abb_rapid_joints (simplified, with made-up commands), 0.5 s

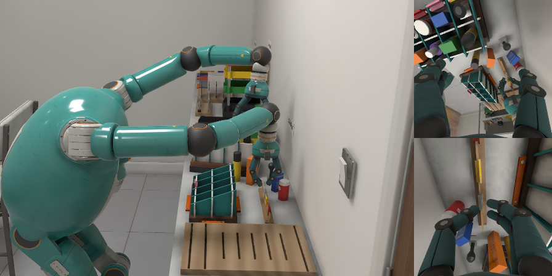R joints 117 34 -72 58 90 -94 -130, 627 -44 59, 0 0 -100, -100 0 0, 13, tips 0 -15 146, 12 15 146, -12 15 147. L joints 138 57 -95 64 -56 95 6, 599 166 202, -8 -16 -98, 86 -51 1, 126, tips 0 75 145, 12 -74 147, -12 -74 146. Torso joints 371. Base. Camera 437 -1618 754, 0 94 -33, 100 1 2
T_ROB_R: MoveAbsJ [116.9,33.8,-71.6,58.2,90.4,-94.2,-130.2], v10, fine, tool0;
T_ROB_R: g_MoveTo 12.8;
T_ROB_R: Set_thumb [0.0,-15.4,145.7];
T_ROB_R: Set_index [11.5,14.5,146.2];
T_ROB_R: Set_middle [-11.5,14.5,147.0];
T_ROB_L: MoveAbsJ [137.5,56.9,-95.1,64.0,-56.0,94.6,5.7], v10, fine, tool0;
T_ROB_L: g_MoveTo 126.1;
T_ROB_L: Set_thumb [0.0,75.4,145.5];
T_ROB_L: Set_index [11.5,-73.5,146.5];
T_ROB_L: Set_middle [-11.5,-74.2,146.5];
Set_torso [371.2];
Set_base [0.0,0.0,0.0];

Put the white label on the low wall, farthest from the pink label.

T_ROB_R: MoveAbsJ [115.9,33.5,-74.0,58.2,90.9,-91.4,-130.3], v50, fine, tool0;
T_ROB_R: g_MoveTo 13.1;
T_ROB_R: Set_thumb [0.0,-15.3,145.7];
T_ROB_R: Set_index [11.5,14.8,146.3];
T_ROB_R: Set_middle [-11.5,14.6,147.4];
T_ROB_L: MoveAbsJ [137.6,56.9,-95.1,64.0,-56.0,94.7,5.7], v10, fine, tool0;
T_ROB_L: Set_thumb [0.0,75.4,145.1];
T_ROB_L: Set_index [11.5,-73.9,146.4];
T_ROB_L: Set_middle [-11.5,-74.1,146.5];
Set_base [-0.1,0.0,0.0];
